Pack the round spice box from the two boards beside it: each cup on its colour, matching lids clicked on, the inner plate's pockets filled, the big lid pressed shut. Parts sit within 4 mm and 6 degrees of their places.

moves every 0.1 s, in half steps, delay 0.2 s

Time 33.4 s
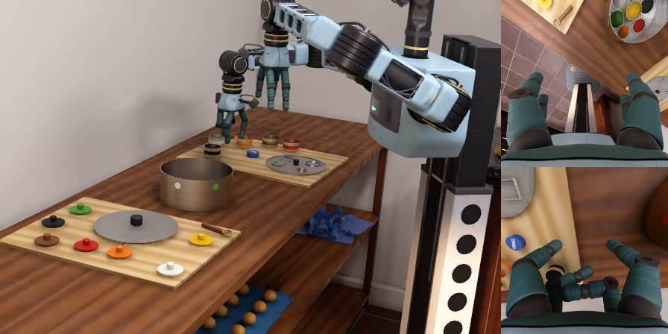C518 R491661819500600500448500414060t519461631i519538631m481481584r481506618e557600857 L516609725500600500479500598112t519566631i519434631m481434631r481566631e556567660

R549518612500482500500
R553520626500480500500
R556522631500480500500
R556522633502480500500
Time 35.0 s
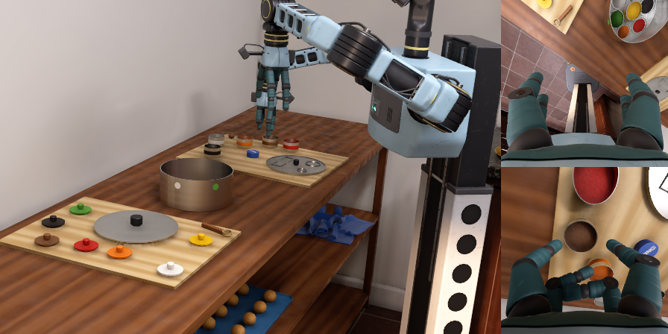C518 R519674891500600499484499401060t519461631i519538631m481481584r481506618e588597865 L516609725500600500478500598112t519566631i519434631m481434631r481566631e556567660

hold
hold
R502510498
R504524497
R504532497
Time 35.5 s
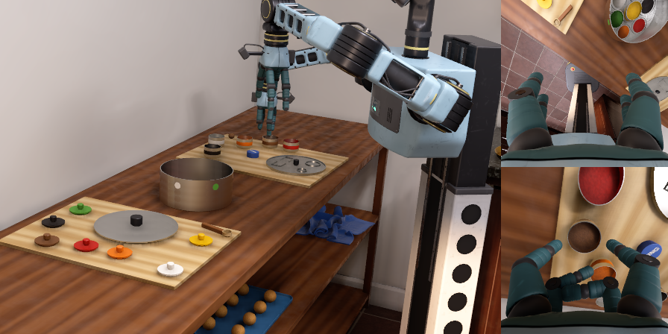C518 R520674892500600500484500401060t519461631i519538631m481481584r481506618e588597864 L516609725500600500478500598112t519566631i519434631m481434631r481566631e556567660

R504530497502500500500
R502520498
hold
hold
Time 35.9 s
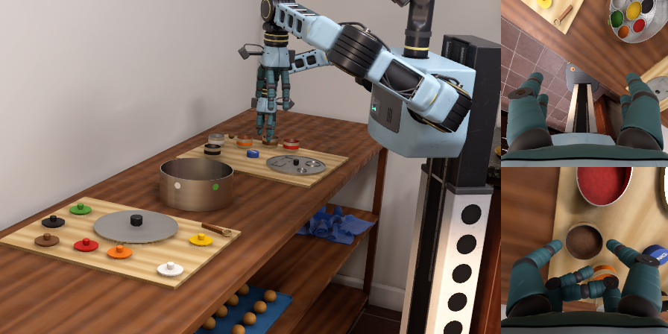C518 R520679892500600500484500401060t519461631i519538631m481481584r481506618e587597865 L516609725500600500478500598112t519566631i519434631m481434631r481566631e556567660

hold
Rt500507500i500493500
hold
Rt500506500
hold
